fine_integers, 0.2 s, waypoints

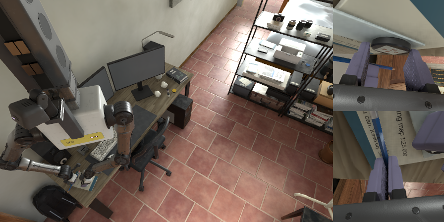R 58 -275 802, 6 -3 -100, 51 86 0, 5. L 78 -206 790, 10 -62 -78, 99 16 0, 50. Base. Camera 690 315 2317, -58 14 -80, 25 97 -1
5804,-27548,80170,8116,29648,-265,517,7780,-20618,78959,16637,19569,-5849,5036,0,0,0

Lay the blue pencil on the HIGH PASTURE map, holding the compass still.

5801,-27551,80174,8117,29648,-265,2,7775,-20625,78970,16645,19561,-5836,4490,-15,11,0
